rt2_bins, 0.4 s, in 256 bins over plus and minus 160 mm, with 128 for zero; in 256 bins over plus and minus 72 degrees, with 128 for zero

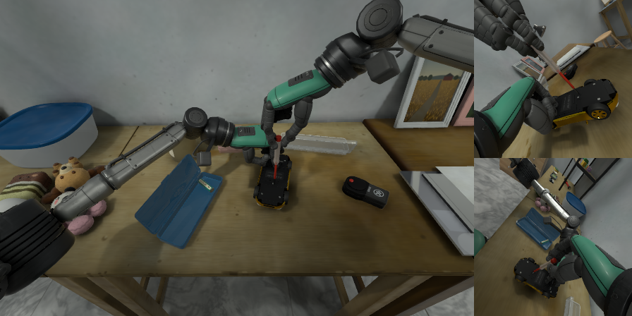R 554 -46 168, -4 5 -100, 10 99 4, 0, tips 14 40 123, 24 57 126, 6 51 125, -10 43 56, -22 41 51. L 613 -47 50, 7 -48 -87, -8 87 -49, 0, tips 21 -44 80, 17 -51 125, 6 -43 74, -10 -40 66, -23 -39 60. Base. Head 5 25. Camera 221 8 419, 74 7 -66, 8 -100 -2

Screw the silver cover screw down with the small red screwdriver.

0 131 129 127 128 128 128 255 128 125 129 128 130 129 128 130 129 128 128 128 128 128 128 128 128 128 128 128 128 255 128 128 128 128 128 128 128 128 128 128 128 128 128 128 128 128 128 128 128 128
